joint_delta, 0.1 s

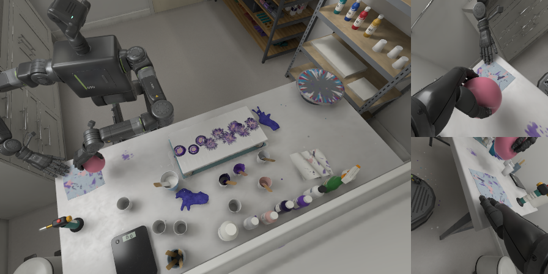R joints -1 85 -28 107 115 -34 -67, 338 -367 -14, 3 2 -100, 51 86 4, 29, tips 56 104 74, 26 143 97, 5 154 102, -17 145 98, -40 123 85. L joints 86 19 -85 97 88 -57 -8, 422 -87 149, 0 1 -100, -9 100 1, 73, tips 16 -1 124, 21 -88 126, 4 -89 125, -12 -86 122, -28 -85 109. Torso joints 256. Base. Camera 890 395 1097, -46 9 -89, 19 98 0

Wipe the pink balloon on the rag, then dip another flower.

R512495492502458484538485i500500500m499487512r500500500l500500500 L480365509356534488380485t500493501i500503501m500502500r499502500
